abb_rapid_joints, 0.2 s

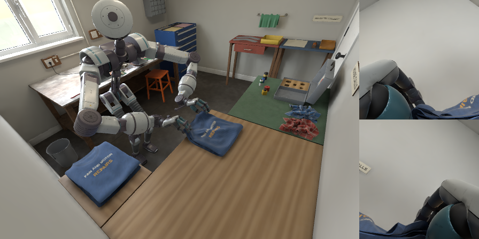R joints 102 42 -115 113 -45 -85 119, 772 -99 55, 90 4 -44, 44 2 90, 23, tips 22 36 153, 30 80 154, 6 80 154. L joints 94 48 -104 114 -50 -76 117, 769 126 53, 89 -7 -44, -44 3 -90, 23, tips 22 -36 153, 29 -79 155, 6 -79 155. Torso joints 396. Base. Camera 1259 -723 797, -51 58 -63, 79 61 -8
T_ROB_R: MoveAbsJ [102.2,42.1,-115.0,112.9,-44.6,-85.1,118.7], vmax, fine, tool0;
T_ROB_R: g_MoveTo 23.4;
T_ROB_R: Set_thumb [21.6,36.4,153.3];
T_ROB_R: Set_index [29.7,80.3,154.4];
T_ROB_R: Set_middle [6.1,80.0,154.2];
T_ROB_L: MoveAbsJ [93.5,48.1,-104.3,113.7,-50.1,-76.3,116.6], vmax, fine, tool0;
T_ROB_L: g_MoveTo 22.5;
T_ROB_L: Set_thumb [21.5,-36.0,153.3];
T_ROB_L: Set_index [29.4,-79.2,154.6];
T_ROB_L: Set_middle [6.2,-78.7,154.8];
Set_torso [395.5];
Set_base [0.0,0.0,0.0];

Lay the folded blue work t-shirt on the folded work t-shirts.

T_ROB_R: g_MoveTo 16.3;
T_ROB_R: Set_thumb [21.6,40.4,153.3];
T_ROB_R: Set_index [29.7,76.4,154.4];
T_ROB_R: Set_middle [6.1,76.0,154.2];
T_ROB_L: g_MoveTo 14.3;
T_ROB_L: Set_thumb [21.5,-40.0,153.3];
T_ROB_L: Set_index [29.4,-74.2,154.6];
T_ROB_L: Set_middle [6.2,-72.9,154.8];
Set_base [0.1,0.0,0.0];
